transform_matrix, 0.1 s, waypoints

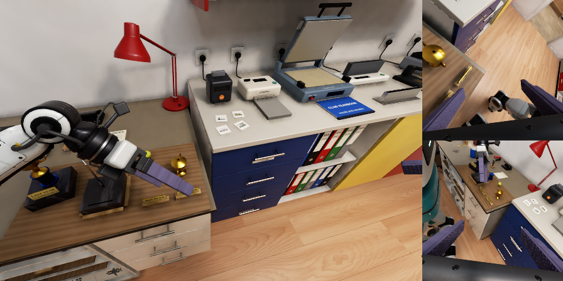R 271 -277 1078, 38 67 -64, 92 -37 15, 128. L 374 121 929, 6 -62 -78, -44 -72 54, 128. Base. Camera 152 5 1303, 72 5 -69, 7 -100 0
right matrix: 0.136 0.916 0.377 0.271 0.642 -0.371 0.671 -0.277 0.754 0.151 -0.639 1.078; gripper: 0.128
left matrix: 0.897 -0.439 0.057 0.374 -0.313 -0.721 -0.619 0.121 0.313 0.537 -0.784 0.929; gripper: 0.128
base: 0.000 0.000 0.000

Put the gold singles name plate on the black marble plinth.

right matrix: 0.135 0.916 0.377 0.272 0.642 -0.371 0.671 -0.277 0.755 0.151 -0.638 1.079
left matrix: 0.929 -0.369 0.034 0.363 -0.287 -0.773 -0.566 0.110 0.235 0.516 -0.824 0.925
